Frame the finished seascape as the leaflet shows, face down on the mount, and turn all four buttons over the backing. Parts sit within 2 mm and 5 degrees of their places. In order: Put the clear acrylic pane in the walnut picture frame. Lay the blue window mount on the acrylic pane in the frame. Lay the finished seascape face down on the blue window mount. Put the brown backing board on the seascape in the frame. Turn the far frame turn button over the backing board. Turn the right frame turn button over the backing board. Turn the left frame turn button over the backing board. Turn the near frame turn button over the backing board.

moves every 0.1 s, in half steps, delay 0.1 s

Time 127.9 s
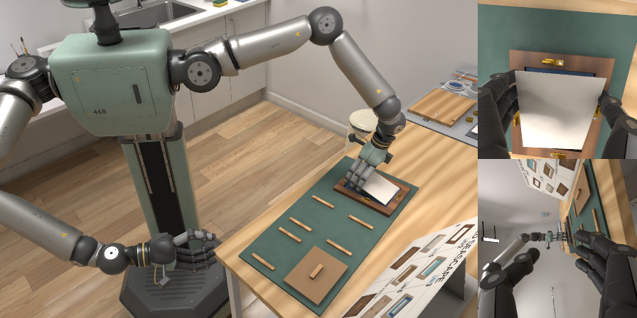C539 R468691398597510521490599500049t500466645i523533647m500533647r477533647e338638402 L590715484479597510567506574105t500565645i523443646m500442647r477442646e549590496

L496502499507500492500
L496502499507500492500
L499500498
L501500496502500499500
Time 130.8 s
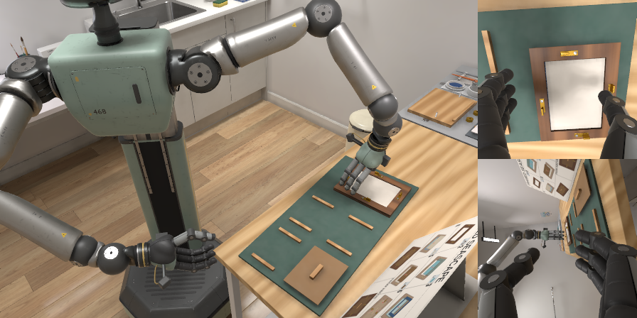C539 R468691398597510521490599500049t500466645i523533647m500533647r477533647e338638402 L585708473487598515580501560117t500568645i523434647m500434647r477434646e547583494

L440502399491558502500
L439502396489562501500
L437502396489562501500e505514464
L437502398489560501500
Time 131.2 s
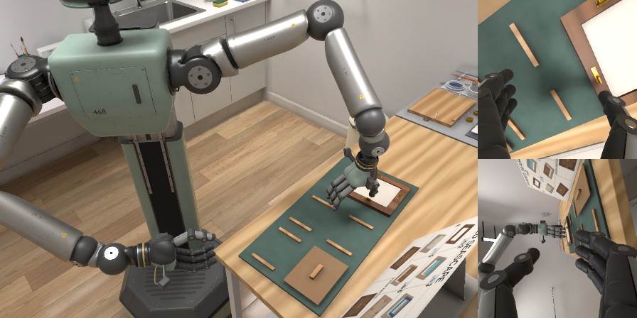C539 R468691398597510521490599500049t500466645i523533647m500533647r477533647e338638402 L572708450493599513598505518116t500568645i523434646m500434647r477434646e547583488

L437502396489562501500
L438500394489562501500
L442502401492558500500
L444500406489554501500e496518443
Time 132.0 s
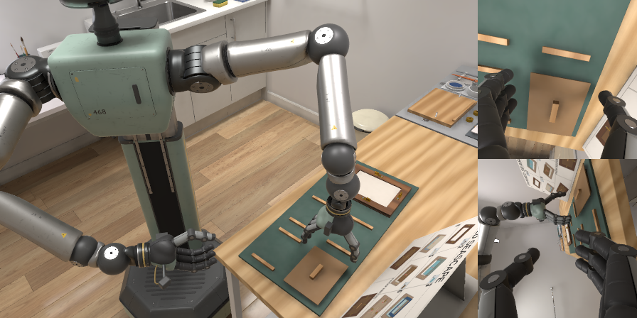C539 R468691398597510521490599500049t500466645i523533647m500533647r477533647e338637402 L548710408498600503578504438116t500568645i523434646m500434647r477434646e546590466

L488498484498510501500
hold
hold
hold
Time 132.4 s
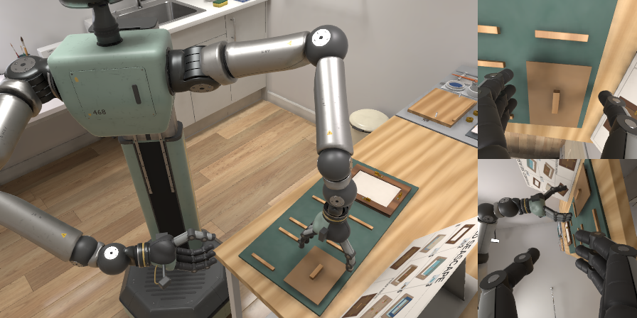C539 R468691398597510521490599500049t500466645i523533647m500533647r477533647e338637402 L547711404497600502574503432116t500568645i523434646m500434647r477434646e544589461

L497502503
L497508503
L498516501501500498500
L498522501
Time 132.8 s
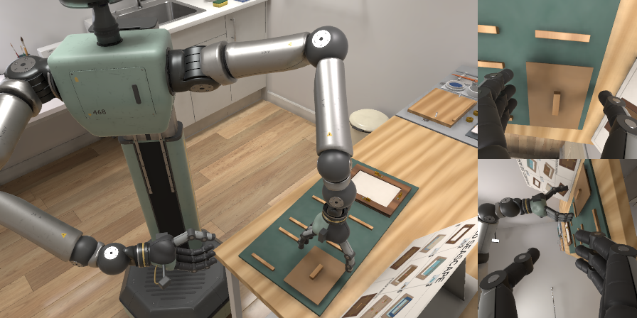C539 R468691398597510521490599500049t500466645i523533647m500533647r477533647e338637402 L546712404497600502574503433116t500568645i523434646m500434647r477434646e544590461

L498528501
L498532501
L496526501
L497518503
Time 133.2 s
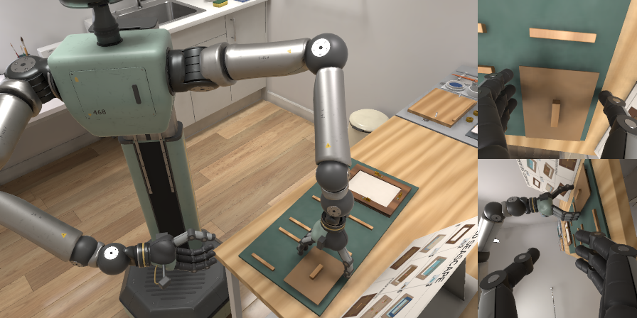C539 R468691398597510521490599500049t500466645i523533647m500533647r477533647e338637402 L546719404498600503574503433116t500568645i523434646m500434647r477434646e543593457

L497510503
L497504503t500498500i500502500m500502500r500503500
L498500501t500495500i500505500m500505500r500506500
Li500505500m500505500r500506500
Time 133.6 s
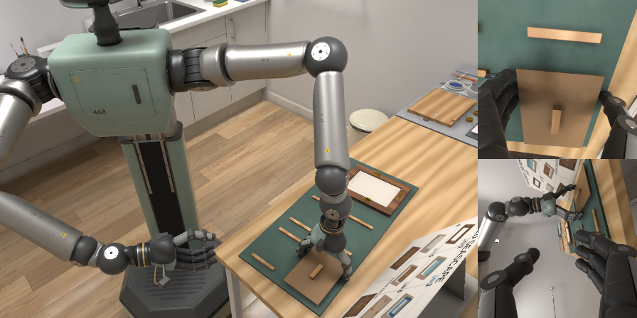C539 R468691398597510521490599500049t500466645i523533647m500533647r477533647e338637402 L546721404498600502574503433115t500568644i523435646m500435647r477435646e543594456

Lt500495501i500505500m500505500r500506501
L499498504500502500500t500500501i500505500m500505500r500506501
L497498503i500505500m500505500r500506500
Li500505500m500505500r500501500
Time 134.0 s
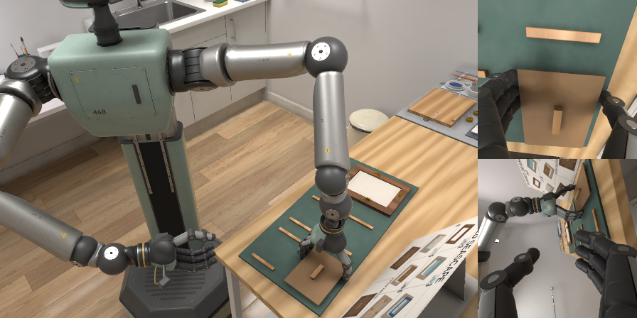C539 R468691398597510521490599500049t500466645i523533647m500533647r477533647e338638402 L546721404499600502573502432109t500567644i523441646m500441646r477441647e543594456

Li500506500m500505500r500499500
Li500506500m500501500
Lt500493501i500502500m500502500r500503500
Lt500489502i500502501m500503501r500506501
Lt500486502i500504501m500505501r500507501
L499498502i500506501m500506501
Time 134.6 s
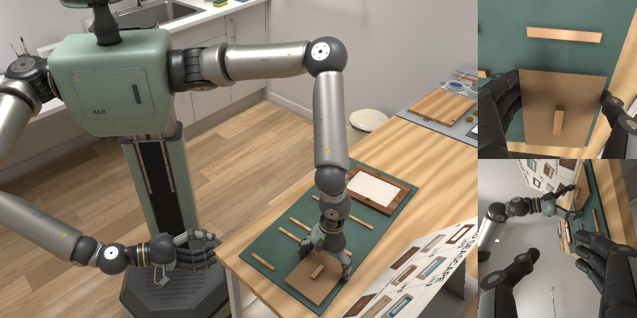C539 R468691398597510521490599500049t500466645i523533647m500533647r477533647e338638402 L546721404499600502573502432107t500567645i523443646m500443646r477442646e543594456

L499494502t500487502i500508501m500508501r500507501
L499488504
L498476506500498500500
L503464509500494500500
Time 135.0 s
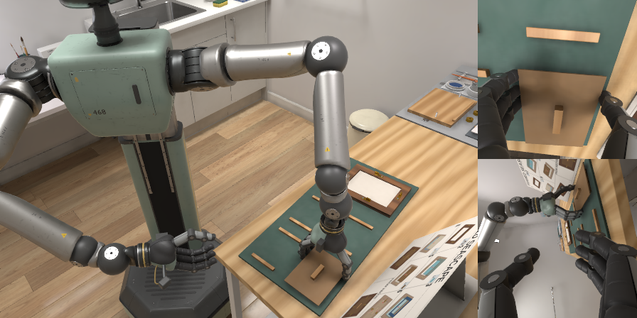C539 R468691398597510521490599500049t500466645i523533647m500533647r477533647e338638402 L546721404498600502573503432105t500566645i523443646m500443646r477443647e543594456

L517456528502484499500
L530456546504474499500
L543464567504462499500
L550474584504452499500e512486566
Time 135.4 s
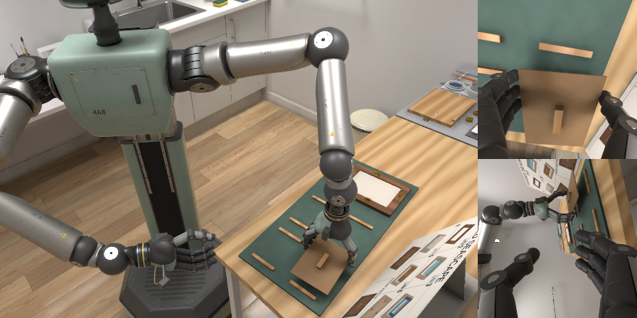C539 R468691398597510521490600500049t500466645i523533647m500533647r477533647e338637402 L550713409498600504581503441105t500566645i523443646m500443647r477443647e546591465

L558480594506444502500e496458547
L564476600506440500500e493454546
L564480607508438500500e495468551
L566482609508436500500e495474544
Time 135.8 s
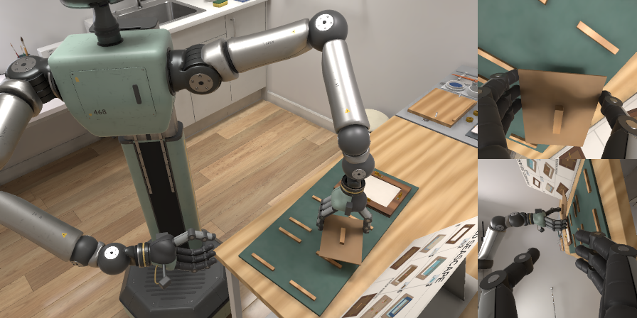C539 R468691398597510521490599500049t500466645i523533647m500533647r477533647e338638402 L562708429496600506598505478105t500566645i523443646m500443647r477443647e547585479

L569482610508436500500
L568480608506438500500
L563482604506440500500
L564482607509438498500
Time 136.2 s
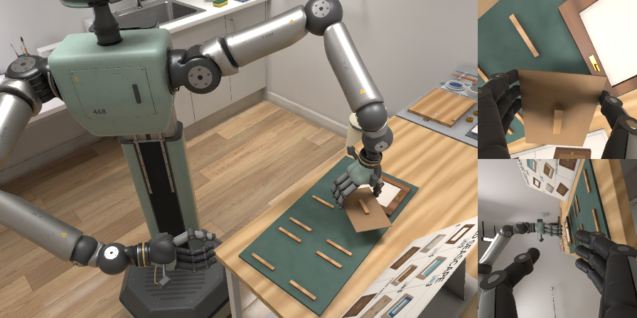C539 R468691398597510521490599500049t500466645i523533647m500533647r477533647e338637402 L577704452492599508596506527105t500566645i523443646m500443647r477443647e545579489

L559484597506442500500
L555484589506448500500
L541486566504462499500
L523490540502476499500
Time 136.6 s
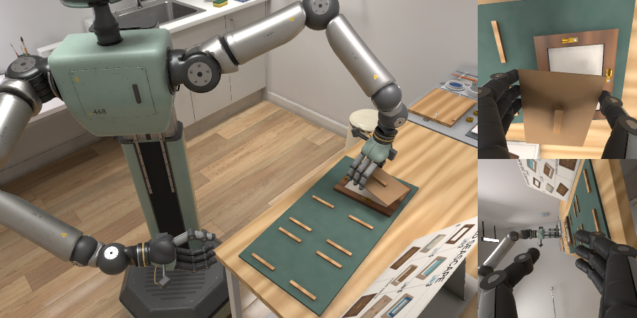C539 R468691398597510521490599500049t500466645i523533647m500533647r477533647e338638402 L591701473488599509575503566105t500566645i523443646m500443647r477443647e545579496

L510494522502488499500
hold
hold
hold
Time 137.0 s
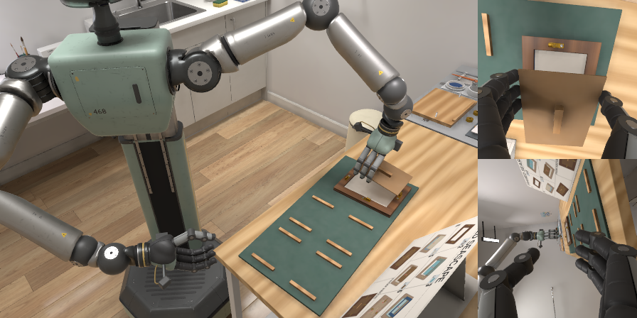C539 R468691398597510521490599500049t500466645i523533647m500533647r477533647e338638402 L594700479487599509567502574105t500566645i523443646m500443647r477443647e545580497

L492508506498500499500
L488520511496500501500
L483530514494500500500
L481538515494498500500
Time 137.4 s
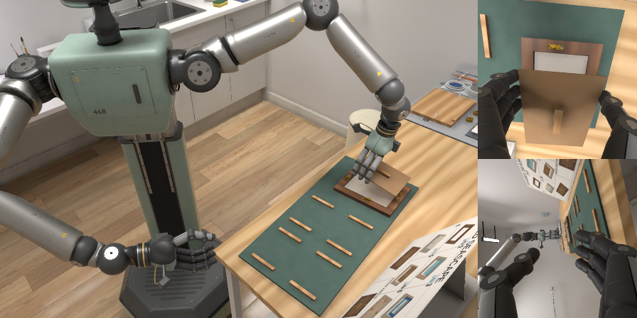C539 R468691398597510521490599500049t500466645i523533647m500533647r477533647e338638402 L593702479487599508567503574105t500566645i523443646m500443647r477443647e545581498

L481536515491498502500
L483534514491500503500
L488528511
L493522508498500501500
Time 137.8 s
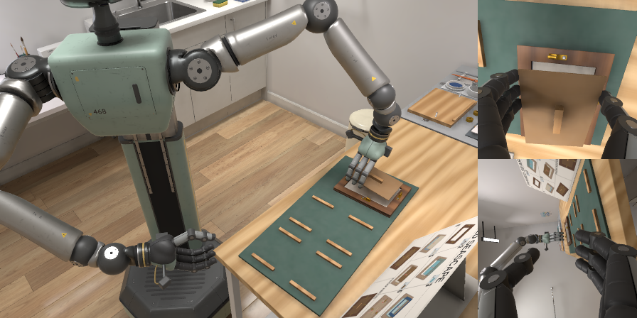C539 R468691398597510521490599500049t500466645i523533647m500533647r477533647e338638402 L589711482485599502567508574105t500566645i523443646m500443647r477443647e546584502

L496516505498500501500
L499510504
L503504505
L503500505501500498500
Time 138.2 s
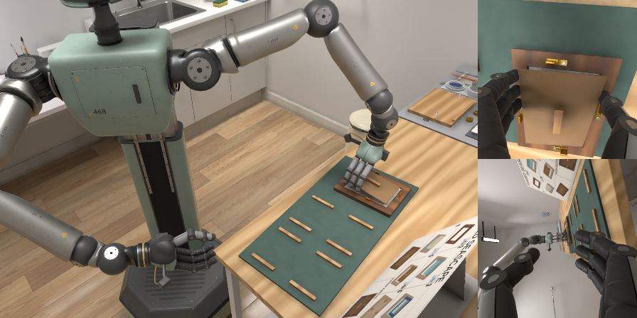C539 R468691398597510521490599500049t500466645i523533647m500533647r477533647e338638402 L589715483484599501567510574105t500566645i523443646m500443647r477443647e547587502

L501500502503500497500
L500502500506500493500
L498504499509498492500
L496502499508498494500
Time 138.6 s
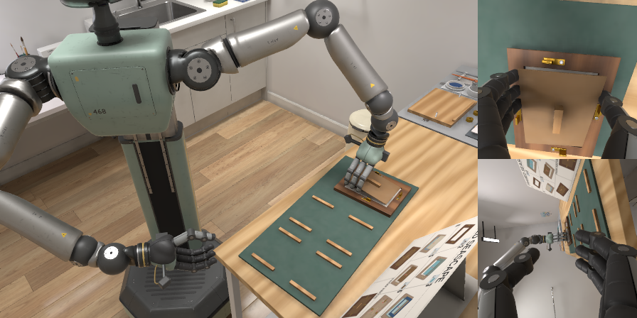C539 R468691398597510521490599500049t500466645i523533647m500533647r477533647e338638402 L589716483487599503567507574105t500566645i523443646m500443647r477443647e547587501

L499500498506500495500
L501500496
hold
L501498498t500491502i500505501m500506501r500505501
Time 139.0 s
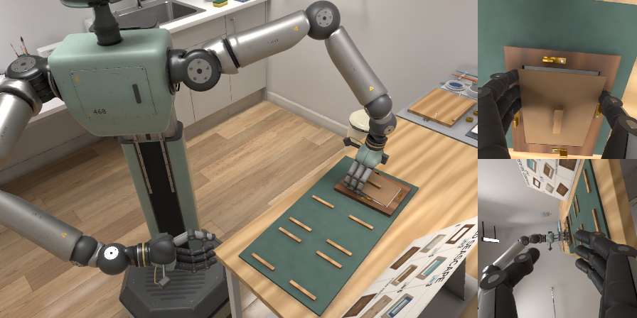C539 R468691398597510521490599500049t500466645i523533647m500533647r477533647e338638402 L590717483490599507567501574105t500566644i523443646m500443647r477443647e548588500

Lt500497501i500502500m500502500r500502500
Lt500501500i500499500m500499500r500499500
hold
Lt500501500i500499500m500499500r500499500
Li500499500m500499500r500499500
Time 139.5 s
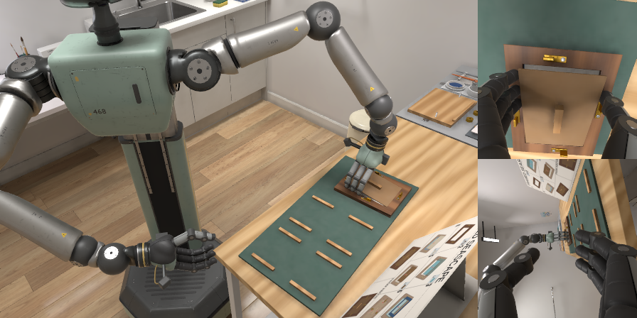C539 R468691398597510521490599500049t500466645i523533647m500533647r477533647e338638402 L590717482490599507567501574108t500568644i523442646m500442646r477442647e548588500

Lt500503500i500497500m500497500r500497500
Lt500505500i500492500m500492500r500492500
Li500490500m500490500r500491500
Lt500501501
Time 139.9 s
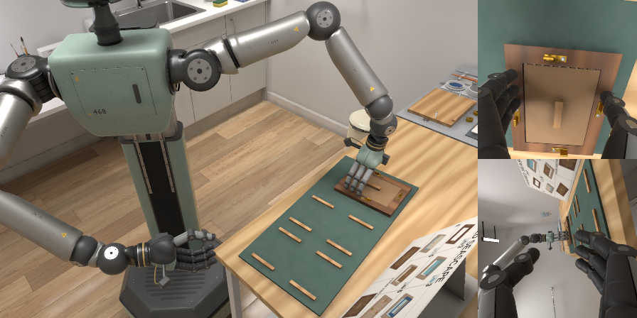C539 R468691398597510521490599500049t500466645i523533647m500533647r477533647e338638402 L590717482490599507567501574117t500572644i523437647m500437647r477437647e548588500

Lt500498501
Lr500499500
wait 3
L498492501
L498486501t500498500i500502500m500502500r500502500
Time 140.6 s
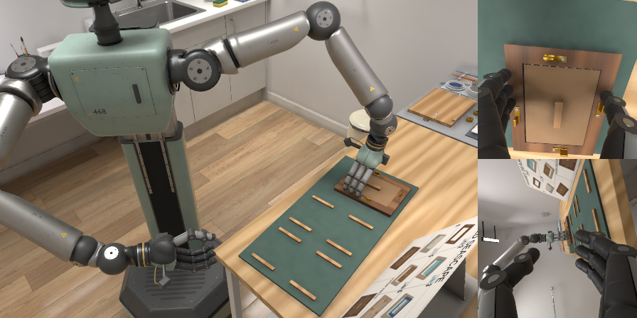C539 R468691398597510521490599500049t500466645i523533647m500533647r477533647e338638402 L590717482490599507567501574122t500571645i523431646m500431646r477432647e548588500

L498478501498506499500t500495500i500506500m500506500r500505500
L496474499498512499500t500491500i500509500m500509500r500508500
L497476495498522499500t500489500i500511500m500510500r500510500
L498482493499532498500t500491500i500511500m500511500r500511500
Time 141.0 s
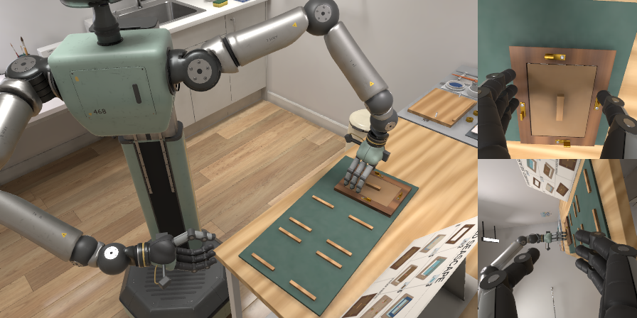C539 R468691398597510521490599500049t500466645i523533647m500533647r477533647e338638402 L590712481491599507572502570109t500565645i523438647m500438647r477438647e547585501

L497490491497544497500t500493500i500511500m500511500r500511500
L497496489495552496500t500495500i500511500m500512500r500511500
L497498489495552496500t500494499i500512500m500512500r500512500
L497496489497550497500t500493499i500512500m500512500r500512500
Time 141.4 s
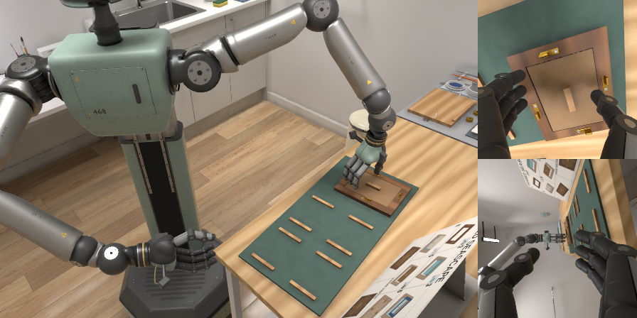C539 R468691398597510521490599500049t500466645i523533647m500533647r477533647e338638402 L590711479495600507591502541088t500556646i523451646m500451647r477451647e545581499

L495498488497552497500t500492499i500512500m500512500r500512500
L496498486495554496500t500491500i500512500m500512500r500511500
L496498486495554496500t500490500i500512500m500512500r500512500
L497496489495552496500t500490500i500512500m500512500r500512500
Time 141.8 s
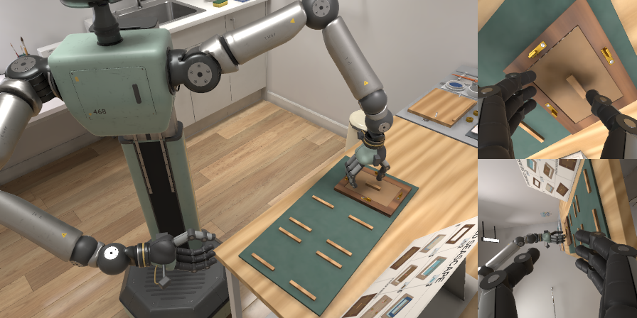C539 R468691398597510521490599500049t500466645i523533647m500533647r477533647e338638402 L589711476499600505600501502066t500548645i523465646m500465647r477464647e545579496

L497498489495552496500t500490500i500512500m500512500r500512500
L497498489497554497500t500490500i500512500m500512500r500512500
L497498489496554499500t500489500i500512500m500512500r500512500
L497498489496552501500t500488500i500511500m500511500r500511500
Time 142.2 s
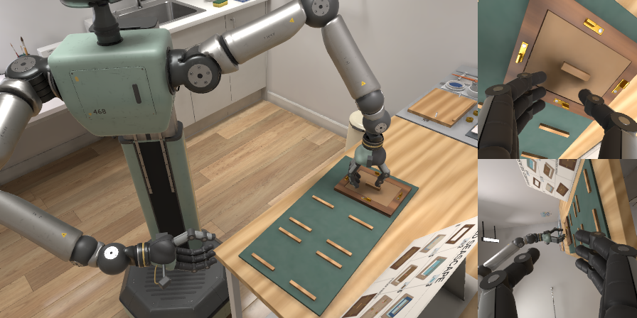C539 R468691398597510521490599500049t500466645i523533647m500533647r477533647e338638402 L589711473502600501592498462042t500538645i523478647m500478647r477478647e544577494

L497498489496550501500t500488500i500505500m500505500r500506500
L497496489496550501500t500488500i500504500m500504500r500505500
L497496489495552503500t500488500
L499498489497554503500t500488500
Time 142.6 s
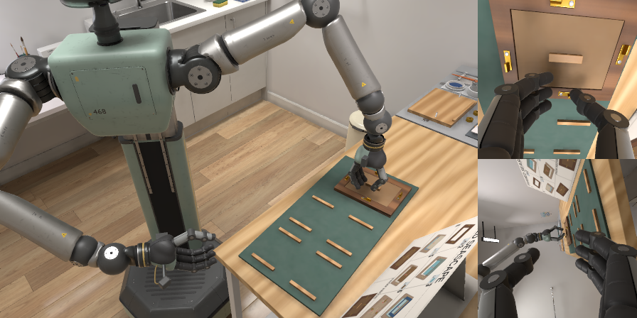C539 R468691398597510521490599500049t500466645i523533647m500533647r477533647e338638402 L589711470500600497571498429021t500525645i523486647m500486647r477486647e544576491

L499498489497554503500t500495498i500504499m500504499r500504499
L498498487495552503500t500499500i500501500m500501500r500500499
L498498487495552503500t500498500
L497498489497556503500t500497500i500501500m500501500r500501500
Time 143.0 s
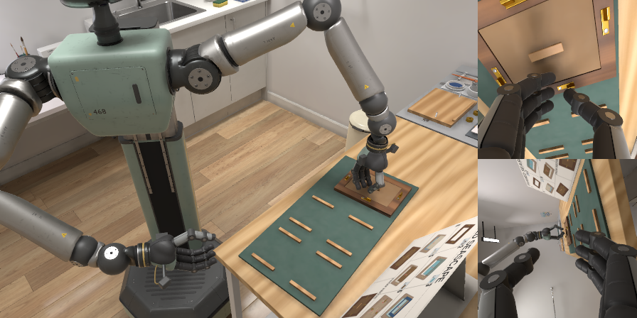C539 R468691398597510521490599500049t500466645i523533647m500533647r477533647e338638402 L589711467496600495537497407012t500518644i523488646m500488646r477489646e544577488

L497498489497554503500t500489496i500505498m500505498r500505498
L497498489495550503500t500499500i500499500m500499500r500499500
L497498489495546503500t500499501
L498498491498540501500
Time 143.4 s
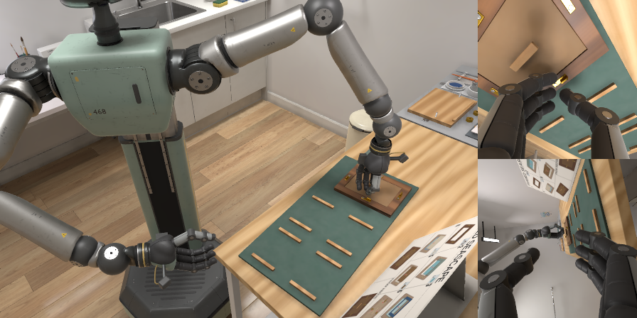C539 R468691398597510521490599500049t500466645i523533647m500533647r477533647e338638402 L589711464491599495498495400005t500513643i523490646m500490646r477490645e544578483

L498498493498528501500r500498501
L497498497499516502500
L498498499500508500500
L498496501
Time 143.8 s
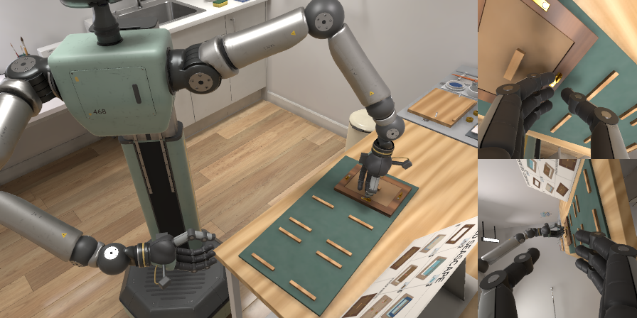C539 R468691398597510521490599500049t500466645i523533647m500533647r477533647e338638402 L589711462489599496479494402009t500514645i523488646m500488646r477487646e545579480

hold
hold
hold
L499508504
L498518506498498499500
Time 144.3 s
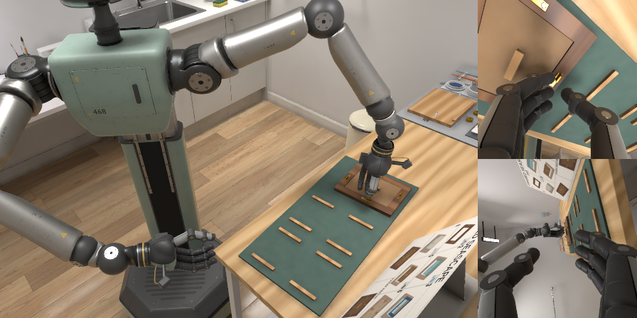C539 R468691398597510521490599500049t500466645i523533647m500533647r477533647e338637402 L589711462489599496479494403009t500514645i523488646m500488646r477487647e545578480

L498526506498496499500
L498528506498490499500
L498524506500474500500
L499514504500460500500
